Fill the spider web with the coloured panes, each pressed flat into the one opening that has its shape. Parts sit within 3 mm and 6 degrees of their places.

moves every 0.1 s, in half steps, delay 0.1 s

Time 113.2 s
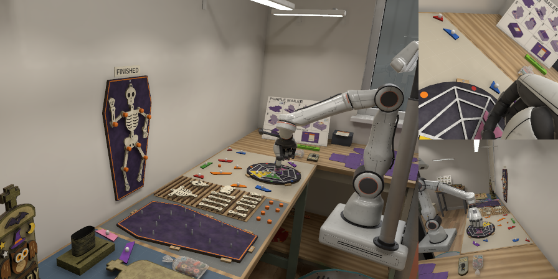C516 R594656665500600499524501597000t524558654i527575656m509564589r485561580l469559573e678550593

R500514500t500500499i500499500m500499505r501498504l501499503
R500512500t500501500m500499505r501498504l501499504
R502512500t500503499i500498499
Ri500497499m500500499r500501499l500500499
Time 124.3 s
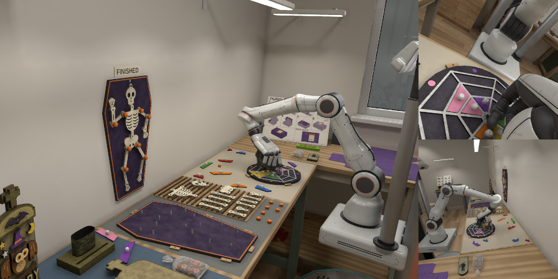C516 R581660662501600501574500432006t524547654i525586655m509563591r486559581l468559573e633566623

R502468500t500499500i500501500m500499508r500501506l501498505
R506460503500502500500i500501501m500500509r500499508
R522462518500508500500m500500509r500499504l501499508
R539470535498516500500m500500503r500500503l501499506
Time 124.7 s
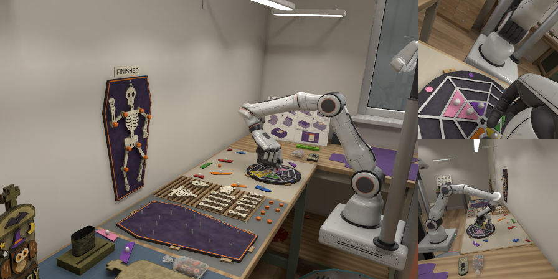C516 R581654662501600501573500432007t524546654i525587656m509562598r486559586l469557578e635564623

R561484557498528500500m499500503r500500503l501499505
R579496573500536498500m499500503
R592502582500540498500r500500503
R592504582500540500500m500500502r500500503
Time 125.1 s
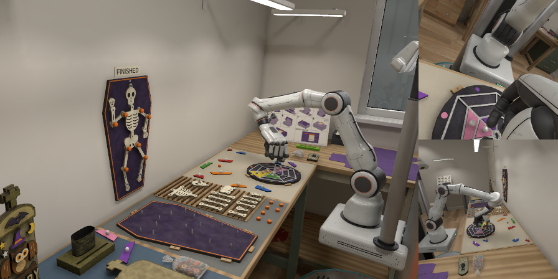C516 R593650674501600500559500419008t524546654i525587657m509562603r486558591l470555584e641563627

R587512579500540500500
R578520569502536498500r500499501
R557518549502524498500
R535510529502514500500
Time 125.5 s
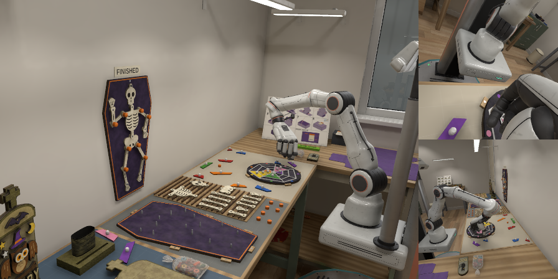C516 R611653691501600499532499405008t524546654i525587657m509562605r486558593l470555584e648565637

R515504513502506500500
hold
hold
hold
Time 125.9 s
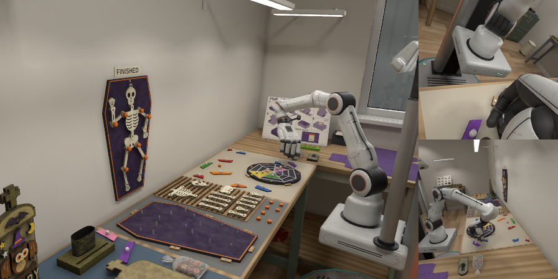C516 R616655696501600499526499403008t524546654i525587657m509562605r486557593l470555584e650566639

hold
hold
R500498496
hold
